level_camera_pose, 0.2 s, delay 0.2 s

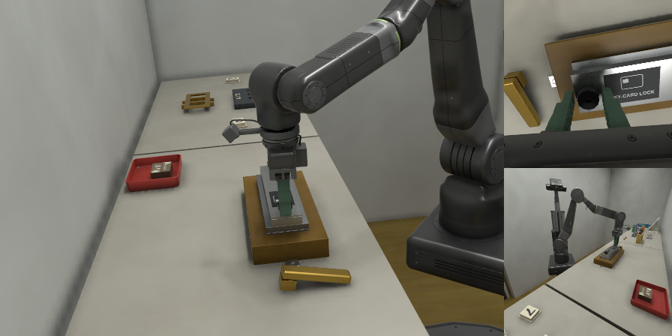R 22 451 895, 0 100 0, 2 0 100, 35. Base. Camera 1394, -3 39 92, 100 9 0
R506613474500600500502500600035 B500500500

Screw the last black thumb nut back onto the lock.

R506613474500600500495500600000
